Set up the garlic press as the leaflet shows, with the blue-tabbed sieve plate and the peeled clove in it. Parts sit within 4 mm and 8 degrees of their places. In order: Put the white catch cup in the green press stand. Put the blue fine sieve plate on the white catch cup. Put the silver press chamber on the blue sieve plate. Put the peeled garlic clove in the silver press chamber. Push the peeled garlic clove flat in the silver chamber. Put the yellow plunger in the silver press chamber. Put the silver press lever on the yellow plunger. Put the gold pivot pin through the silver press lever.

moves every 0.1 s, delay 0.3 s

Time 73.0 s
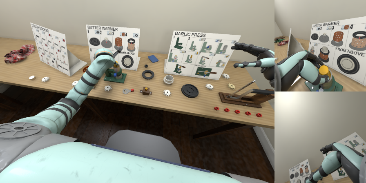C556 R580546317411509544543489590081t513490603i518589604m503590605e629568210 L460600376536583543576500435034t512485604i518437605m503438605e414601297

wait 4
L498496498e496497501
L495488494
L492478490
L489472485500497501500
L486471480498493501500
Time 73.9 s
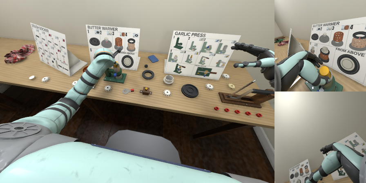C556 R580546317411509544543489590081t513490603i518589604m503590605e629569210 L459599376536583543576500435039t512487604i518435605m503435605e414600297

L479478473497489501500e533517495
L471489468496487502500e549527484
L466509471495485503500e542528475
L465528476495484503500e519524469
L464536480495484503500e501520467
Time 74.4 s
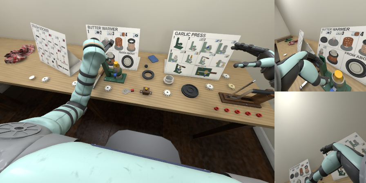C556 R580546317411509544543489590081t513490603i518589604m503590605e629569210 L451586365531584545583500444040t512487604i518435605m503435605e421604296

L464538485495484503500e493515470
L465539495495485503500
L467539505496487502500
L472534515498492501500
L478526521
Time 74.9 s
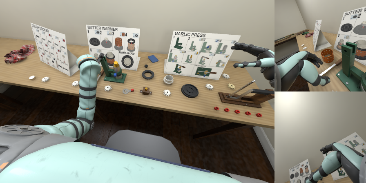C556 R580546317411509544543489590081t513490603i518589604m503590605e629568211 L431603354514589543595499470040t512487604i518435605m503435605e430616280

L484518518
L490511512e484492504
L495504506e490495503
Le497498501
L500499499
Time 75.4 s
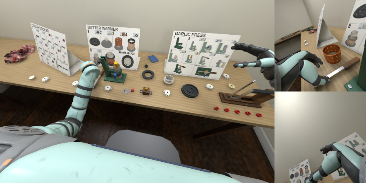C556 R581546317411510544543489590081t513490603i518589604m503590605e629569210 L419619363508591541598500480040t512487604i518435605m503435605e417615277

L500499499500500500500
hold
hold
L500508502t500494500i500505500m500505500
L501517504
L501521505t500494500i500505500m500505500
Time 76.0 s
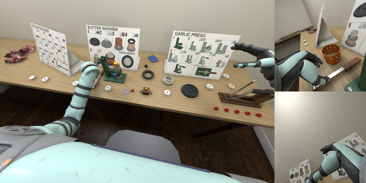C556 R580546317411509544543489590081t513490603i518589604m503590605e629569210 L418620364508591542598500480040t512487604i518435605m503435605e414613278

L502522506500499499500t500498500m500502500e495498500
L501519505t501495499i500503499
L500514504t500499500i500502500m500502500
L500510503t500497500i500503500m500501500
L500507503t501491498i499506499m500503499
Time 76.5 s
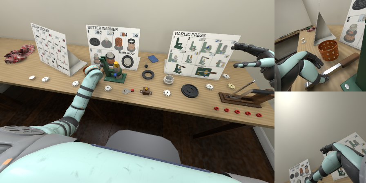C556 R580546317411509544543489590081t513490603i518589604m503590605e629569210 L419629367508591541598500480028t512481605i518440605m503440605e413613278

L500504501t500498500i500501500m500501500
Lt500502501i500498501
Lt499505501i500497501m500500501
hold
Lt500497500i500504500m500501501
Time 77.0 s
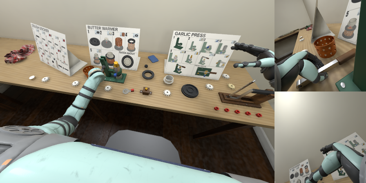C556 R580546317411509544543489590081t513490603i518589604m503590605e629569210 L419635369508591542598500481018t513474603i517445605m503442604e412612278

Lt500494500i500506500m500504501
L500501500i500506500
Lt500495500i500507500m500504501
Lt500496500i500506500m500505500
Lt500496500i500507499m500505500
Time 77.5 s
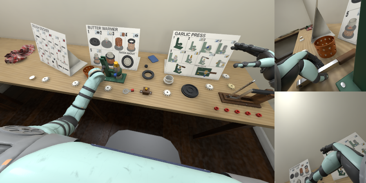C556 R580546317411509544543489590081t513490603i518589604m503590605e629569211 L419634369508591542598500481019t513476605i518446606m504443605e412612278

Lt500501500i500501499m500505500
Lt500501500i500501499m500504500
Lm500504500
Lm500504500
Lt500495499i500503499m499500500
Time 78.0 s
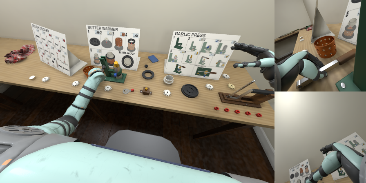C556 R580546317411509544543489590081t513490603i518589604m503590605e629569211 L419635369508591542598500481009t513472605i518451606m504449605e412612279

Lt501488496i500507497m500501499
Lt502482494i499511496m500503498
Lt502482493i499512495m500505498
L500498499
L500488499
L500474499t501486495i499510496
L501459499t502485495i499512496e507497511
L501450499t502484494i499512495e511496516
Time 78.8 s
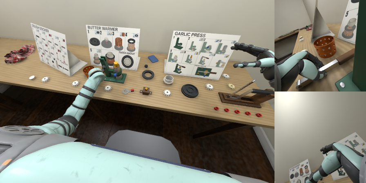C556 R580546317411509544543489590081t513490603i518589604m503590605e629569211 L419635369508591541598500481006t513470604i518452605m503451604e412612278

L502445499e519495520
L503444500e523493524
L502446500500503501500
L501448500500507501500
L500452500500511500500
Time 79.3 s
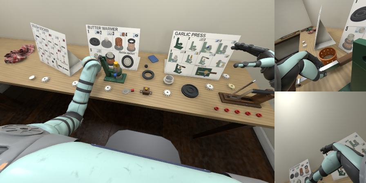C556 R580546317411510544543489590081t513490603i518589604m503590605e629569210 L420613369509591542598499480006t512471604i517452605m503451605e418611285

L500457500500516500500e504486519
L500458500500518500500e500484519
L500458499500518500500e506482521
L501459500501519500500e513480523
L502459501501518500500e525477526
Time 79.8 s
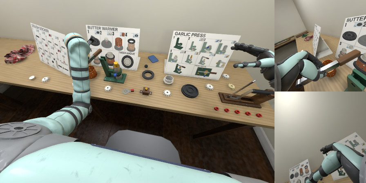C556 R580546317411509544543489590081t513490603i518589604m503590605e629569210 L421587369516591539593499464006t512471604i517452605m503451605e427605297

L504459501500518500500e545469529
L508460501500518501500e557460528
L517466503500518501500e552459521
L525474504500518501500e541464513
L531482506500518500500e530475506
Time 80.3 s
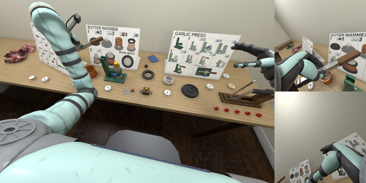C556 R580546317411510544543489590081t513490603i518589604m503590605e629568210 L423565370529590531574499433006t512471604i517452605m503451605e440591311

L534490507500518500500e522486501
L535498507500518500500e517495497
L535504508500518500500e511502495
L531513507500518500500e504511494
L525523505501518499500
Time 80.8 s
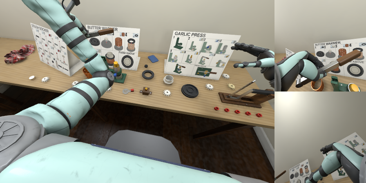C556 R580546317411509544543489590081t513490603i518589604m503590605e629569210 L438553373538591519546500411006t512471604i517452605m503451605e461574317

L517530504501518499500
L510534503500518499500t504484494m501506498
L505536501500518499500e476527490
L503535500500517499500e467528490
L501529500500515499500e469522491
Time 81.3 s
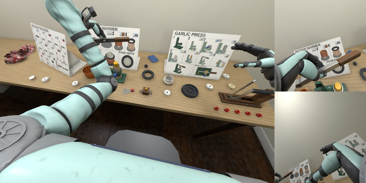C556 R580546317411509544543489590081t513490603i518589604m503590605e629568210 L454563376541591505512500401006t512471604i517452605m503451605e462581314

L500523500500512499500e474516493
L500518499e478513493
L499514499e482512492
L499507499e489507495
hold
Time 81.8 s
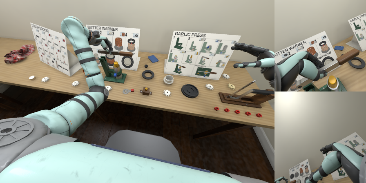C556 R580546317411510544543489590081t513490603i518589604m503590605e629569210 L458581377541591492482500402006t513471604i517452605m504451605e449593309

hold
hold
hold
L499499499497501500500
L499500499494501501500e492494505
L499501500491500502500e486492507
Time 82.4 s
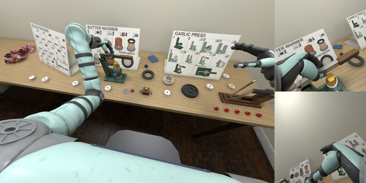C556 R580546317411509544543489590081t513490603i518589604m503590605e629569210 L458585377542591492482500402006t513471604i517452605m504451605e444597307

L499501501489499502500
L499500501490499502500e489489508
L499500500491500502500e484490506
L499500499493500501500e486492505
L499499499496500501500
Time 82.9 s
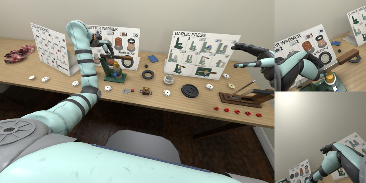C556 R580546317411509544543489590081t513490603i518589604m503590605e629569210 L458587377539590480481486403006t513471604i517452605m504451605e440593310

hold
hold
L499498499500500500500
hold
hold
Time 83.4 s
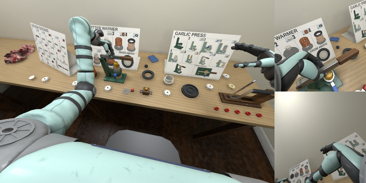C556 R580546317411510544543489590081t513490603i518589604m503590605e629569210 L458588377537588470482475405006t513471604i517452605m504451605e435590312

L499499498t501484494i500511496m500505497e493499500
L499500498499500500500e491499499
L499500500e493499500
L499500501501500499500e495500499
L499500501502500499500e498502498
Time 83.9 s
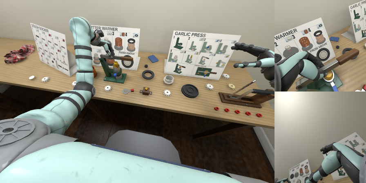C556 R580546317411509544543489590081t513490603i518589604m503590605e629569210 L458588377537588470482475405006t513471604i518452605m504451605e433590312

L499499500504500499500
L500500499506500499500
L499499497508500498500
L498500496510500498500
L498501496510500498500
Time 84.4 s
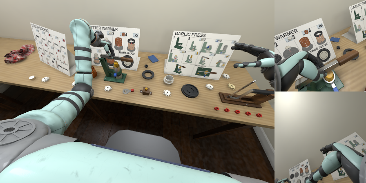C556 R580546317411509544543489590081t513490603i518589604m503590605e629569210 L458589378538589473482479404006t513471604i518452605m504451604e431591311

L499503496509500498500
L499504497507500499500
L499505498504500499500
L499507498
L499506499
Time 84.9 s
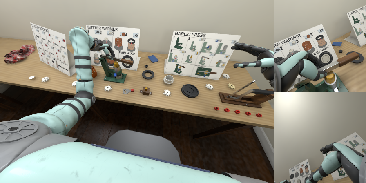C556 R580546317411510544543489590081t513490603i518589604m503590605e629569210 L458591377541591489482496402006t513471604i518452605m504451604e432598305

L498504499
L497503499
L496503500
L496502500499500500500
hold
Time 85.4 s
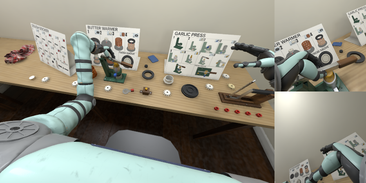C556 R580546317411509544543489590081t513490603i518589604m503590605e629569210 L458594378541591491481499402006t513471604i518452605m504451604e432601303

hold
Lt503484494
hold
hold
hold
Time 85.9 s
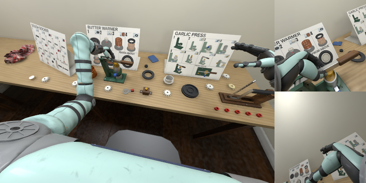C556 R580546317411510544543489590081t513490603i518589604m503590605e629568210 L457595377541591491481498402006t513471604i518452605m504451604e432601302

L499499499t502487496i499509497m500504499
L499499499t501496499i500503499m500501500
Lt500501500i500499500m500499500
Lt500501500
Lt500501500i500498500m500498500
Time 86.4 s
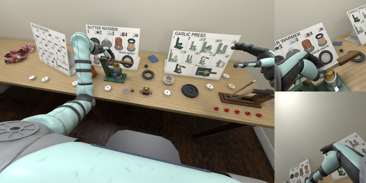C556 R580546317411509544543489590081t513490603i518589604m503590605e629569210 L457595377541591491481498402007t513471604i518452605m504451605e432601302

Lt500502500i500497500m500497500
Lt500505500i500492500m500494500
Lt500511500i500488500m500488501
Lt500510500i500489500
hold
Lm499497500
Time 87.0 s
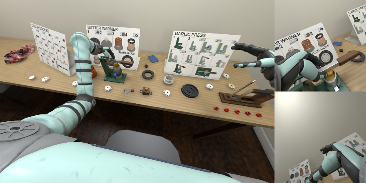C556 R580546317411509544543489590081t513490603i518589604m503590605e629569210 L457595377541591491481498402015t512475605i518447606m504447605e432601302

Li499499500
hold
hold
hold
hold
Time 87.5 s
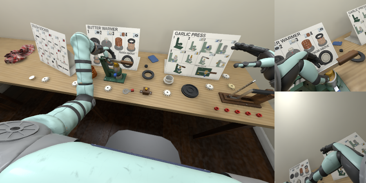C556 R580546317411509544543489590081t513490603i518589604m503590605e629569210 L457595377541591491481498402035t512484605i518437606m503436605e432601302

hold
L498499499
L498497499
L500487498
L504475496501501501500e503490510
L512468491502507503500e505487512
L522466485504512505500
L530467480505514507500
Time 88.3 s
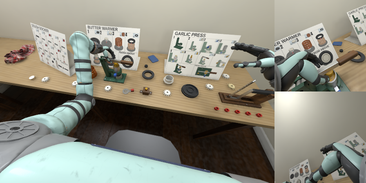C556 R580546317411509544543489590081t513490603i518589604m503590605e629569210 L457593377541591491481498402035t512485605i517437606m503436605e431600303

L536473477505516507500
L539489474505517507500e512497504
L540507473505517507500e519508495
L539520474504517507500
L537527475504516507500e511516486
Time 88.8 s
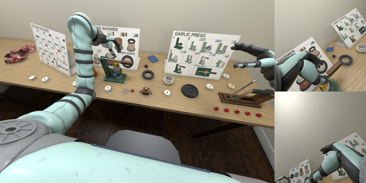C556 R580546317411509544543489590081t513490603i518589604m503590605e629569210 L470577369529595491461503408035t512485605i517437606m503436605e434593309

L535530475505516507500e502515486
L534531475505517507500e501514487
L534532476505517506500e501512489
L534531476505516506500e502510490
L531528478504511504500e503508491
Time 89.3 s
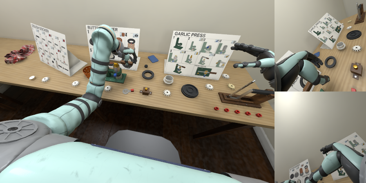C556 R580546317411509544543489590081t513490603i518589604m503590605e629569210 L491588355512599494434503425035t512485605i517437606m503436605e440600304

L527525481502507502500e500505494
L519519486e500504495
L511512491
L505505495
L500501498500500500500
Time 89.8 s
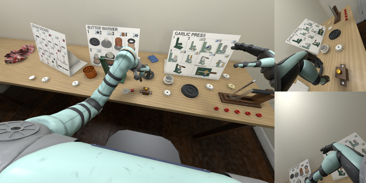C556 R580546317411509544543489590081t513490603i518589604m503590605e629568210 L509605343500600500418500443035t512485605i517437606m503436605e441605299

L498499499
hold
hold
L498508500t500497500i500503500m500503500
L498518501t501495499m500502499
L498523500t500498500m500502500
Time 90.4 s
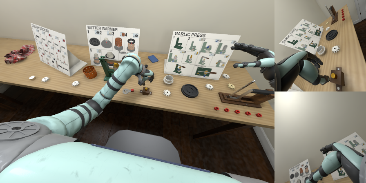C556 R580546317411509544543489590081t513490603i518589604m503590605e629569210 L513609341500600500417500444035t512485605i517437606m503436605e442606297

L497524500m500501500
L497521500
L498515500
L499512499
L499509499
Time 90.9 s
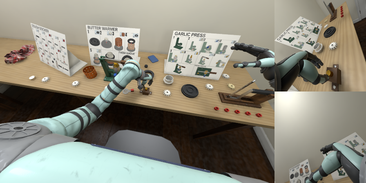C556 R580546317411509544543489590081t513490603i518589604m503590605e629569210 L512619342500600500417500444030t513482605i517439606m503438605e439610293

L499504499
hold
hold
Lt500497500i500504500m500503500
Lt500495500i500506500m500505500
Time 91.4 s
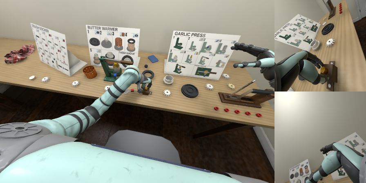C556 R580546317411509544543489590081t513490603i518589604m503590605e629569210 L512626342500600500417500444030t513482605i517439606m503439605e438611290

Lt500495500i500506500m500505500
Lt500495500i500506500m500505500
Lt500495500i500506500m500505500
Lt500495500i500506500m500505500
Lt500495500i500503500m500505500
L499499499t500500499i500501499m500505500
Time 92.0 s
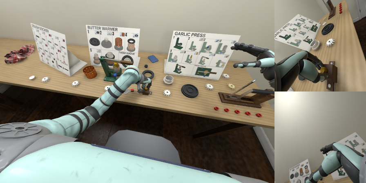C556 R580546317411509544543489590081t513490603i518589604m503590605e629569210 L512626342500600500417500444018t513477605i517447606m503445605e438611290

Lt500500499m500505500
hold
Lt501491498i500506498m500500499
Lt501487497i500509498m500501498
L499497499t501487497
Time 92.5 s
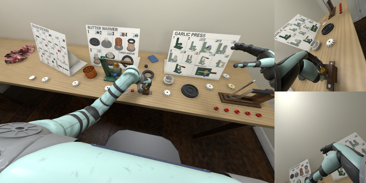C556 R580546317411509544543489590081t513490603i518589604m503590605e629569210 L512626342500600500417500444013t513476605i517448606m503452606e438612290

L499490499m501502499
L499482499i499509497m501503499
L498479500e504496506
L496480500501501500500
L492484500504503502500
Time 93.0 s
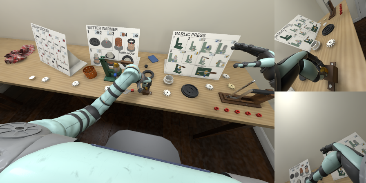C556 R580546317411509544543489590081t513490603i518589604m503590605e629569210 L512623342500600500417500444010t512473604i518449606m503451605e439611291

L488489501507506504500t502488497i499509497
L483492502510508506500i499510497
L479493503513510508500
L478493503513510508500
L478494503513510508500t503487496
